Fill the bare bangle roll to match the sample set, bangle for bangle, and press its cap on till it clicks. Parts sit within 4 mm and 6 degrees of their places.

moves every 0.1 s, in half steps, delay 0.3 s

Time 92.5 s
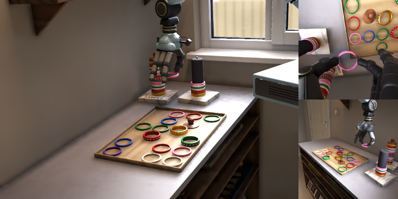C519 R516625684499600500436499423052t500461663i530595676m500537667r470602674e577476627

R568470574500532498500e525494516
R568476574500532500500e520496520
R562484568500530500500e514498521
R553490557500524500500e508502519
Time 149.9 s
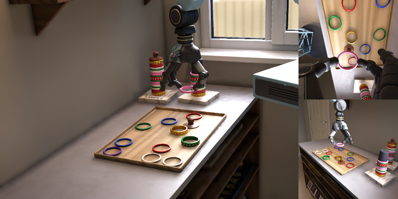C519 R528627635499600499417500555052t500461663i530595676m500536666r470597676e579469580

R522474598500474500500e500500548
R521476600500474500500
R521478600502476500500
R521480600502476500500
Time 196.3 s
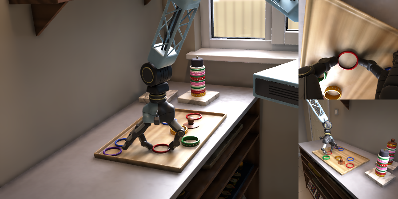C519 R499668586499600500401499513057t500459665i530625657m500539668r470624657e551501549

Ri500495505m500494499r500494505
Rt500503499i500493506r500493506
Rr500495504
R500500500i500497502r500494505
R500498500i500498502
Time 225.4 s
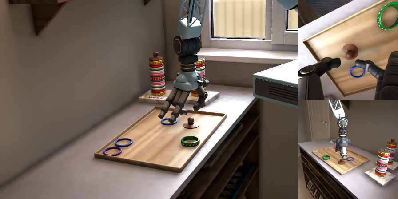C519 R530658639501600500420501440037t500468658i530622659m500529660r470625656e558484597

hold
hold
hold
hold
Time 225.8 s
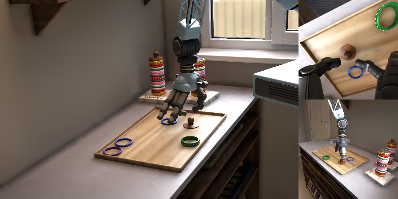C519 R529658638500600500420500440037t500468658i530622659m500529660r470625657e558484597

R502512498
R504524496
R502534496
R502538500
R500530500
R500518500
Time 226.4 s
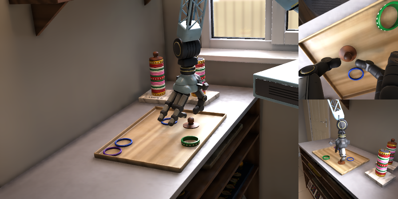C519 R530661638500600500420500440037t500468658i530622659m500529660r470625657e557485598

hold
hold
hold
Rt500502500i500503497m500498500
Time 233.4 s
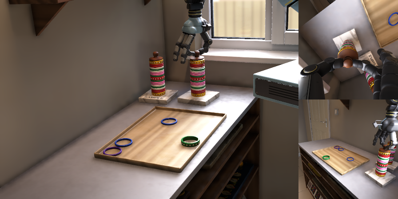C519 R545618718500600500413500451020t500477657i530594676m500520659r470595676e570481627

hold
R500504500
R500496500
R500492500
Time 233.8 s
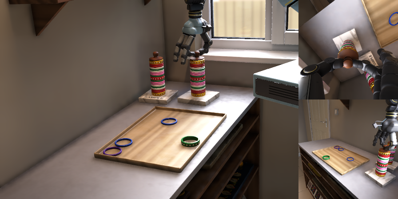C519 R545619719500600500413500451019t500477656i530594676m500520658r470595676e570481628

R500488500
R500488500
Rt500508496m500486492r500499501
hold
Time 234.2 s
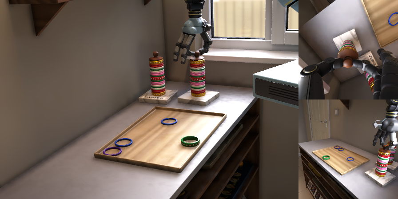C519 R545618718500600500413500451020t500476658i530594676m500520660r470595676e570481627

Rt500510495m500484492
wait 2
R500496500
R500500500t500508496m500488494
Rt500503499m500496498
Rt500499500m500500501
Rm500501500
Rt500499500
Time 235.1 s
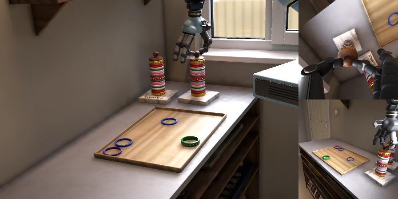C519 R545618719500600500413500451021t500475659i530594676m500520661r470594676e570481627

Rt500499499m500501499
Rt500497499m500503499
Rt500494500i500510495m500507499r500510495
Rt500495499i500517491r500517491
Rt500498500i500517491m500503500r500517491
R502498498t500501499i500516489r500516489
R507494489t500498500i500514489m500503500r500514489e503494488
R514486477t500495500i500512491m500506500r500512491e510486479
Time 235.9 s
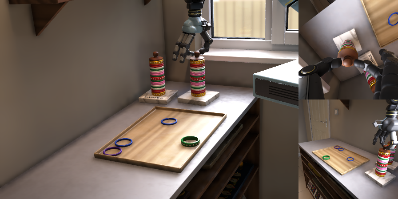C519 R545617719500600500413500451033t500470659i530602673m500526660r470602673e570481627

R522476460t500491504m500510504e525470466
R531468444t500489509i500504497m500511509r500504497e540458455
R540460429t500489513m500508511e555450445
R547458420t500489513m500506511e567446440
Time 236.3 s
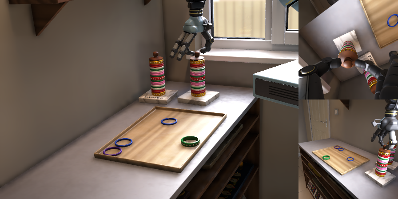C519 R547616716500600500413500451037t500469658i530620660m500529660r470620660e571479625

R545462424t500493509m500506509e567452444
R538470435t500495505m500504505e560462455
R526480454t500499501e545474470
R517488471e528486482
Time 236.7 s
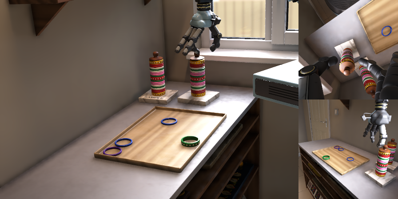C519 R555608702499600501413500451062t500456670i530625657m500541671r470625657e583468613

R507494485t500502499e513494491
Re500500498
hold
hold
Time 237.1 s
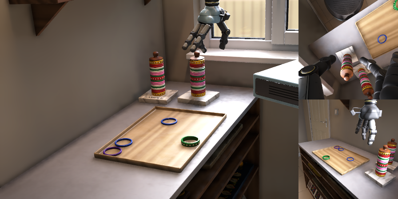C519 R561603691499600501413500451071t500451675i530625657m500545676r470625657e595462606

hold
hold
hold
hold
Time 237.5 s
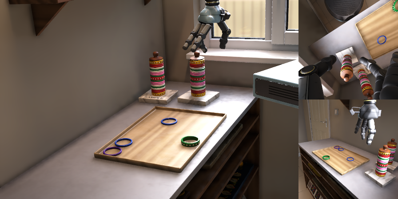C519 R561603690500600500413500451070t500452674i530625657m500545676r470625657e595462605

hold
hold
hold
hold
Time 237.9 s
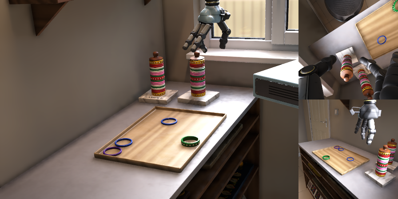C519 R561603690500600500413500451070t500452674i530625657m500545676r470625657e595462605

hold
hold
hold
hold
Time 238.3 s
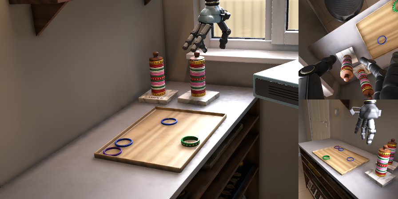C519 R561603690500600500413500451070t500452674i530625657m500545676r470625657e595462605

done
